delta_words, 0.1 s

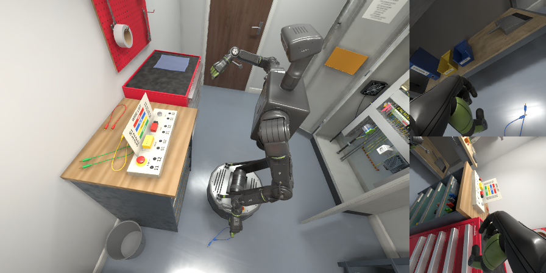R 110 593 1069, -48 87 4, -44 -20 -88, 15, tips 17 26 107, 17 68 107, 6 43 74, -10 40 66, -22 39 60. L 262 1153 219, -2 100 1, -3 -1 100, 15, tips 17 -26 106, 17 -68 108, 6 -44 74, -10 -40 66, -22 -39 60. Base. Camera 1630, 6 76 65, 100 -8 0

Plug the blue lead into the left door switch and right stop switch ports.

R near 1 L right 0 tipaway 0 B500499483
